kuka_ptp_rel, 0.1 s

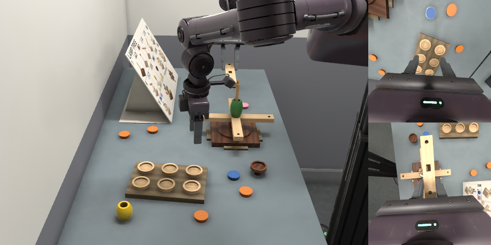R joints 110 42 -120 123 -45 15 -112, 367 -42 238, -11 42 -90, 97 25 0, 29. L joints 109 62 -127 118 -68 -2 -12, 395 282 172, 0 0 -100, -42 91 0, 55. Torso joints 824. Base. Camera 166 1192 764, 24 -83 -51, -96 -28 1

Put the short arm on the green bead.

R: PTP_REL {A1 -0.06, A2 0.23, A3 -0.09, A4 0.42, A5 0.03, A6 -0.31, A7 0.03}
R: GRIP(18.4)
